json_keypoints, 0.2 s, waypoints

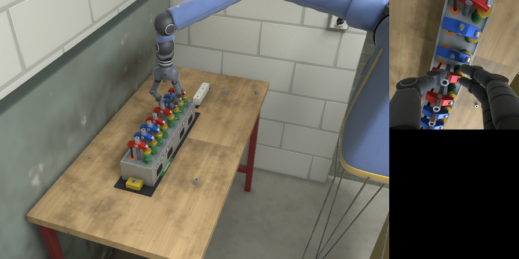R 899 -200 206, 0 1 -100, -96 -28 0, 27, tips 0 -28 178, 15 22 178, -15 22 178. Base. Camera 250 1156 1162, 29 -75 -60, -93 -36 0
{"arm": {"points": [899.7, -201.0, 325.9, 922.0, -193.6, 205.8, 876.4, -206.7, 205.9], "thumb": [0.0, -28.2, 177.9], "index": [15.2, 21.5, 177.9], "middle": [-15.2, 22.0, 178.4]}, "base": [0.0, 0.0, 0.000]}

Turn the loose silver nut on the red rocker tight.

{"arm": {"points": [880.3, -201.8, 326.3, 899.8, -195.5, 206.2, 859.6, -207.0, 206.4], "thumb": [0.0, -22.2, 176.9], "index": [15.2, 22.5, 177.9], "middle": [-15.2, 21.8, 178.3]}}
